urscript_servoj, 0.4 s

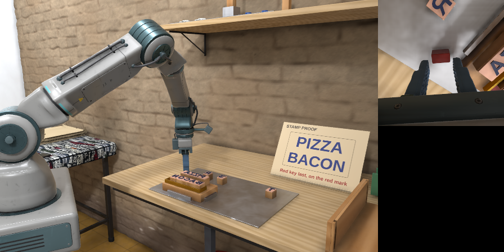R joints 4 55 42 94 -48 50 -101, 567 219 46, 1 -2 -100, -36 -93 2, 34. Torso joints 549. Base. Camera 143 -803 433, 39 90 -20, 92 -40 -2
servoj([0.0766, 0.9574, 0.7366, 1.6457, -0.8319, 0.8799, -1.7546])
rq_move(176)
set_torso([0.549])
set_base([0.000, 0.000, 0.0000])

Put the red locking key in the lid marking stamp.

servoj([0.0647, 0.9831, 0.7171, 1.6436, -0.8503, 0.8559, -1.7442])
